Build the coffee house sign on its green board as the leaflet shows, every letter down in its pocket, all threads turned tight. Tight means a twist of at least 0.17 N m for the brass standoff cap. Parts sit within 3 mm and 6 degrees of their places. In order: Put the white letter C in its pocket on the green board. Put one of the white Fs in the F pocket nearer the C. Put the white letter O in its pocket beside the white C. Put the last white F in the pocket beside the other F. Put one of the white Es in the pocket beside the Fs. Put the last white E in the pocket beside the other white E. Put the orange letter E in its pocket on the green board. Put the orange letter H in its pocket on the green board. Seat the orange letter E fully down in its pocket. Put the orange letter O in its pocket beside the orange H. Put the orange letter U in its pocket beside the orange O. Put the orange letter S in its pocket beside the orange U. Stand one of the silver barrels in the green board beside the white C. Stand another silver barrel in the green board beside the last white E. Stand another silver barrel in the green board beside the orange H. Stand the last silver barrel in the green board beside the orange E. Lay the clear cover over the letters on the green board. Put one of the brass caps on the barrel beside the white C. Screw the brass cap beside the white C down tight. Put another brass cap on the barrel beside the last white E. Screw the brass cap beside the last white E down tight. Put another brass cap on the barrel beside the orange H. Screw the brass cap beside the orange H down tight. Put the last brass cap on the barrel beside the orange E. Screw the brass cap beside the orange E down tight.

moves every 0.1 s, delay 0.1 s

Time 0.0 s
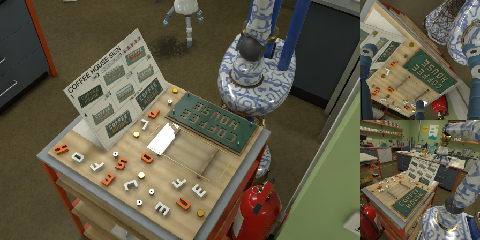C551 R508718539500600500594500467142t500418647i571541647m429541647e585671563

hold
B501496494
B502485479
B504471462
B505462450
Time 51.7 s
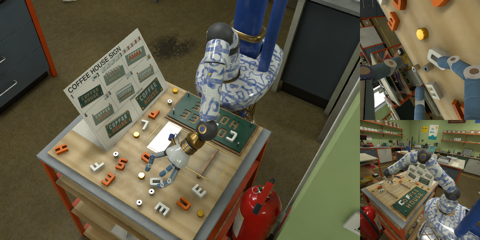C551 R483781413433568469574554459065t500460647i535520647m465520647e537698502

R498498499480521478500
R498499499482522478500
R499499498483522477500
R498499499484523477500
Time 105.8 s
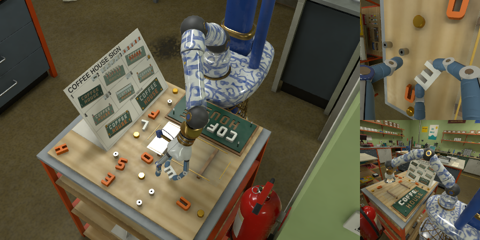C551 R493780420460588475579547539054t500460647i529516646m471516647e515698511

R512500558505525498500
R513500558504525499500
R513501558504525500500e511482520
R513500558504525501500
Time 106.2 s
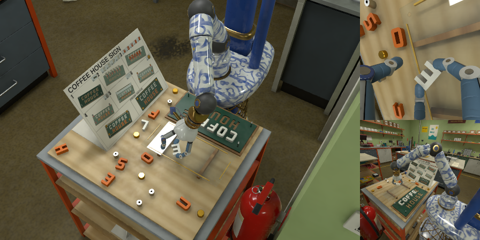C551 R498780445457590493589544510054t500460647i529516646m471516647e522687521

R513500557504524502500
R513500557503524503500
R512500558503525505500
R512501557503524506500
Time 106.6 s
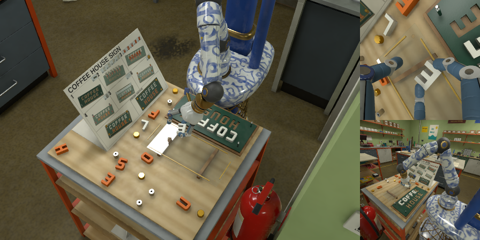C551 R503780471454588512586547479054t500460647i529516646m471516647e528680530

R512503553503522506500
R510505546502519506500
R506510530502513504500
R503514515502507502500
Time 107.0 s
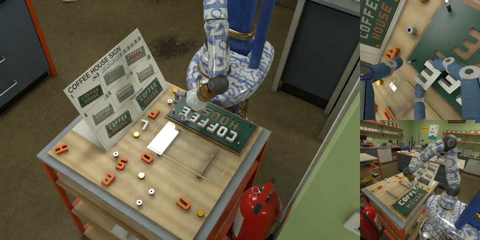C551 R507782492452584527571555457054t500460647i529516646m471516647e533676537

R501511505
hold
hold
hold
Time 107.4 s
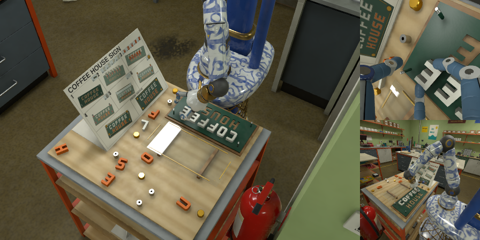C551 R508785494452583530569556455054t500460647i529516646m471516647e533677534

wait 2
R500500501500499499500
R500502501
R500504500
R500505499
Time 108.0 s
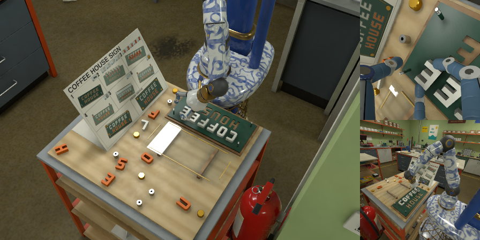C551 R508786495453583530570556455054t500460647i529516646m471516647e533677535

R500505500
hold
hold
hold
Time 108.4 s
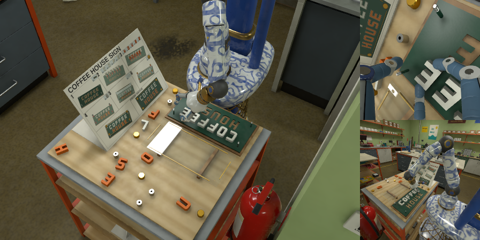C551 R508788495453583530570556456054t500460647i529516646m471516647e532678533

Ri499500500m501500500
Ri499500500m501500500
Rt500499500i501500500m499500500
Rt500498500i501501500m499501500
Rt500497500i502501500m498501500
Rt500497500i502502500m498502500
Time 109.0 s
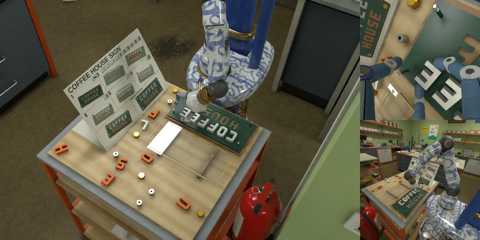C551 R508788495453583530570556455057t500459647i530516647m470516647e532678533

Rt500499500
Rt500502500
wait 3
R500499500
Ri501502500
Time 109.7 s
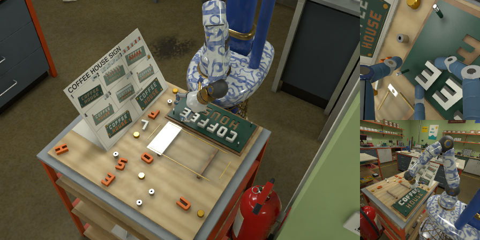C551 R508788495453583530570556455060t500459647i532518647m468517647e532678533

R500499500i503502500m498502500
R499494499m497502500
R497486496499500500500
R489484487495502500500
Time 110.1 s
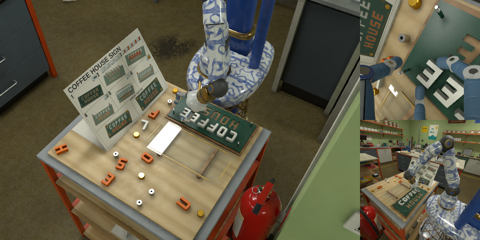C551 R508786494453583530570556455064t500459647i534520647m466519647e532677534

R476489475491503499500
R466494464488504498500
R461497458486505498500
R460499456485505498500
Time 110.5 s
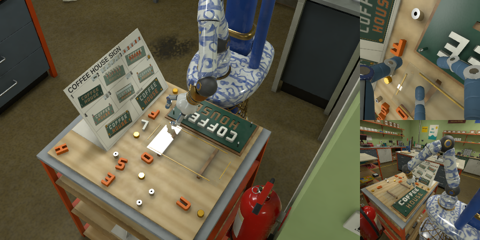C551 R497781482456588520569547444065t500459647i535520647m465520647e530677535

R458500456485505497500
R458499455485506497500
R458499455485506497500
R459500455484505497500
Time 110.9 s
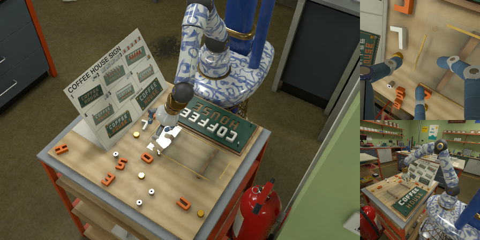C551 R479781462462592505565530430065t500459647i535520647m465520647e521683529

R459500455484505496500e471521488
R458500455485506496500
R458500455485506496500
R459500455485506495500
